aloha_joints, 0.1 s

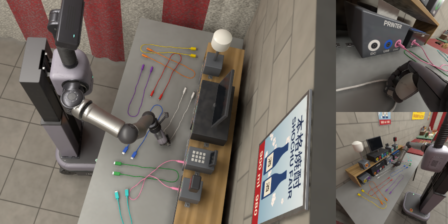R joints 89 33 43 99 35 72 2, 524 -192 -2, 48 12 -87, 24 -97 0, 0, tips 15 31 90, 16 42 92, 5 38 53, -8 35 47. Torso joints 797. Base. Camera 385 -857 1816, 7 42 -91, 100 0 7
[1.548, 0.579, 0.745, 1.720, 0.610, 1.255, 0.036, 0.00, 0.015, 0.031, 0.090, 0.016, 0.042, 0.092, 0.005, 0.038, 0.053, -0.008, 0.035, 0.047, 0.797, 0.000, 0.000, 0.000]

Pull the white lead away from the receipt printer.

[1.548, 0.678, 0.700, 1.882, 0.512, 1.321, 0.108, 0.00, 0.015, 0.040, 0.086, 0.018, 0.034, 0.087, 0.005, 0.038, 0.053, -0.009, 0.036, 0.046, 0.798, 0.000, 0.000, 0.000]
